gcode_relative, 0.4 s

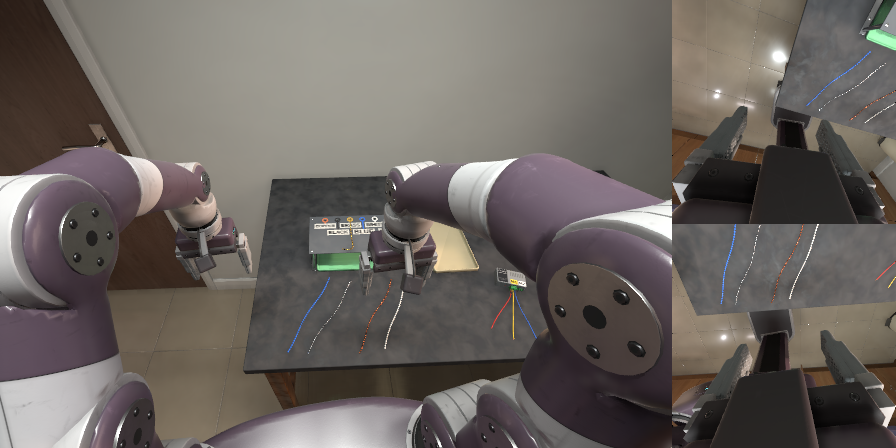R 308 -163 1143, 0 0 -100, 0 -100 0, 94. L 418 161 1101, 0 0 -100, 0 -100 0, 94. Base. Camera 18 -13 1634, 67 -11 -73, -16 -99 0

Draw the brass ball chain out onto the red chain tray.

T1 G91 G1 X0.5 Y-0.5 Z-0.2
T2 G91 G1 X0.5 Y-0.5 Z-0.1
M100 (base) 5.3 -115.6 10.6
